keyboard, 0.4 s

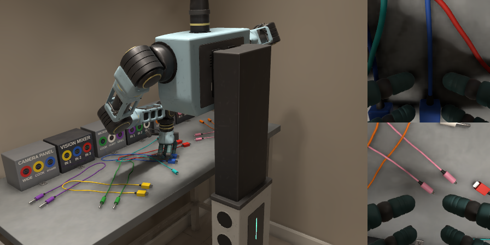R 68 501 1598, 0 100 0, -42 0 -91, 24, tips 19 -20 109, 19 20 109, -19 20 109, -19 -20 109. L -91 648 1381, 0 100 0, 20 0 98, 25, tips 19 20 109, 19 -21 109, -19 -21 108, -19 21 109. Base. Camera 641, -1 33 94, 100 4 0

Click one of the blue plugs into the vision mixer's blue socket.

L> x15 thumb 0 -4 0 index 0 3 0 middle 0 1 0 ring 0 -2 1
